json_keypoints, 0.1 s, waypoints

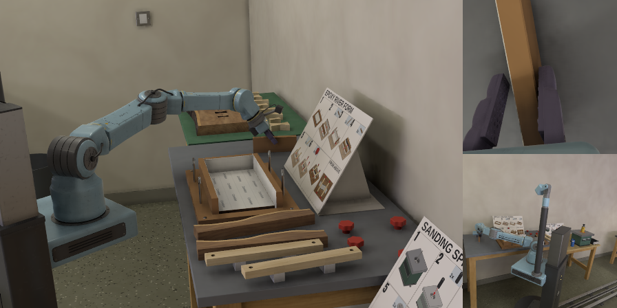R 832 -40 45, 43 -42 -80, -68 -73 1, 29. Base. Camera -710 -1527 693, 63 71 -31, 73 -68 -5
{"arm": {"points": [780.0, 10.4, 141.2, 848.9, -21.7, 45.1, 815.2, -57.6, 45.6]}, "base": [0.0, 0.0, 0.000]}

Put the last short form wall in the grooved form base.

{"arm": {"points": [779.3, 9.9, 140.8, 838.2, -32.0, 44.4, 824.3, -46.8, 44.5]}, "base": [0.1, 0.0, 0.000]}
